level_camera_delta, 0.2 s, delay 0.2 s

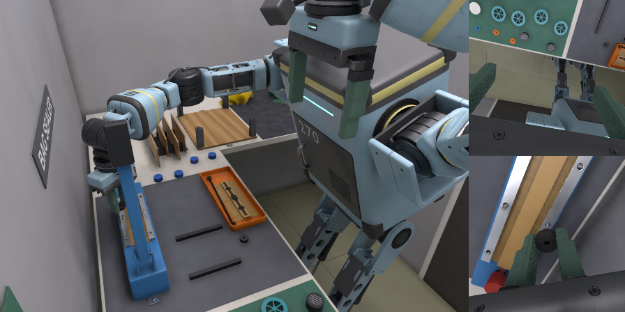R -308 572 690, -1 100 0, -46 0 -89, 22. L 111 185 416, 0 100 0, -37 0 93, 110. Base. Camera 1529, -1 53 85, 100 1 0

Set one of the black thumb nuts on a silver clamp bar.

R500521499500500500478 L500500500 B500500500
